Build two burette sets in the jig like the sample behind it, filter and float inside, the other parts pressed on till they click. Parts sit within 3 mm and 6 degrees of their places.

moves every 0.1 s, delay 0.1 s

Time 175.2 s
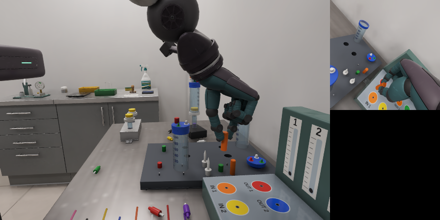C514 R530533340500600500595500531000t515536625i516557625m507545563r490543556l478541551e446416313

R493507524500500498500
R491514532501500497500
R491519534501500497500
R491522532501500497500
R493520525
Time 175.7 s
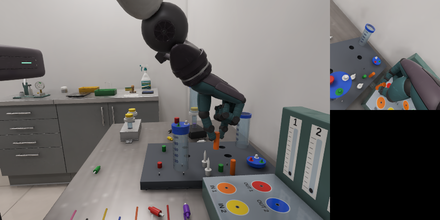C514 R528536348503600501595497531000t515536625i516557625m507545563r490543556l478541551e450416318

R495517517
R497510509500500499500
hold
hold
R498500501
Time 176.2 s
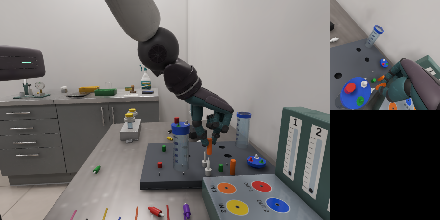C514 R526543355504600501595495531000t515536625i516557625m507545563r490543556l478541551e454419323

hold
hold
R499492500
R499484499
R500476497
R500473494
